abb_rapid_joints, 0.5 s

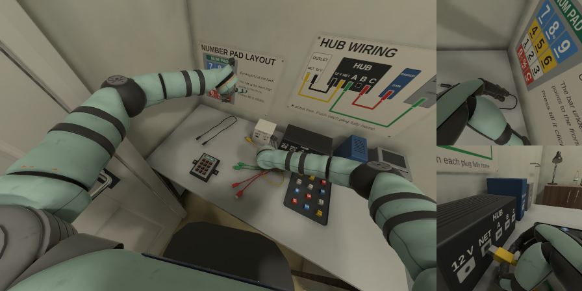R joints 63 31 -90 77 73 -128 -121, 538 -239 28, 67 -23 -71, -28 -96 5, 5, tips 15 26 90, 15 50 92, 5 38 53. L joints 88 33 -81 67 -139 67 -31, 689 52 225, 59 -62 -51, -23 -74 63, 81, tips 13 10 103, 18 -89 104, 3 -89 105. Torso joints 295. Base. Head 11 49. Camera 109 15 616, 59 13 -80, 19 -98 -1
T_ROB_R: MoveAbsJ [63.5,30.7,-90.0,77.3,73.5,-128.3,-120.9], vmax, fine, tool0;
T_ROB_R: g_MoveTo 5.5;
T_ROB_R: Set_thumb [15.4,25.7,90.3];
T_ROB_R: Set_index [15.1,49.9,91.5];
T_ROB_R: Set_middle [5.5,37.6,52.6];
T_ROB_L: MoveAbsJ [87.5,33.0,-80.8,67.4,-138.6,67.1,-31.1], vmax, fine, tool0;
T_ROB_L: g_MoveTo 80.6;
T_ROB_L: Set_thumb [12.7,10.3,103.3];
T_ROB_L: Set_index [17.8,-89.0,104.3];
T_ROB_L: Set_middle [3.4,-89.5,105.3];
Set_torso [295.4];
Set_base [0.0,0.0,0.0];
Set_head [11.0,48.7];

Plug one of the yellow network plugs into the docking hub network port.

T_ROB_R: MoveAbsJ [63.8,30.5,-90.4,76.1,72.8,-127.7,-122.6], vmax, fine, tool0;
T_ROB_R: g_MoveTo 0.0;
T_ROB_R: Set_thumb [15.3,32.1,87.4];
T_ROB_R: Set_index [16.1,44.1,88.6];
T_ROB_R: Set_middle [5.5,37.6,52.5];
Set_base [0.2,0.2,0.0];
